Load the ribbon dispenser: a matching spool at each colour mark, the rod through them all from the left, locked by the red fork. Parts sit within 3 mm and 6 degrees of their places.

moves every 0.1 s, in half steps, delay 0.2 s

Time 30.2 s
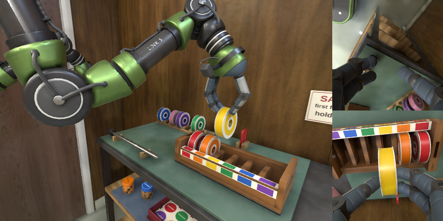C514 R541523356515598514430501571019t500483645i512519646m488519647e452510328 L419527436527596501527491596030t500524646i512477647m488477647e337514373

hold
R498520497501498502500
R500544496505498504500
R500566496
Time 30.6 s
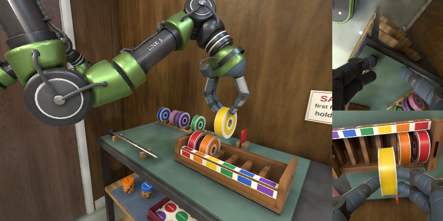C514 R540523357515598514430501571019t500483645i512519646m488519647e452510329 L419527436527596501527491596030t500524646i512477647m488477647e337514373

R500572496
R496568498t500507498m500492497
R497558499
R497548499
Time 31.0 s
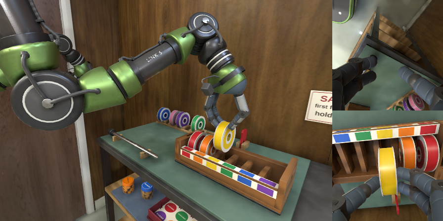C514 R541533356513598516429498571019t500483645i512519646m488519647e449511326 L419527436527596501527491596030t500524646i512477647m488477647e337514373

R497542499
R497532499
R497522499
R497512499
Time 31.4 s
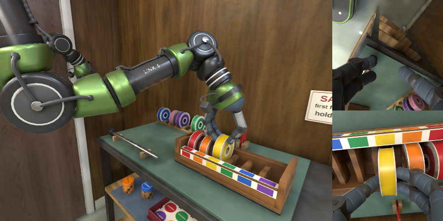C514 R541543356513598516429498571019t500483645i512519646m488518646e446512325 L419527436527596501527491596030t500524646i512477647m488477647e337514373

hold
hold
hold
R499498498t500504499i500497499m500497499
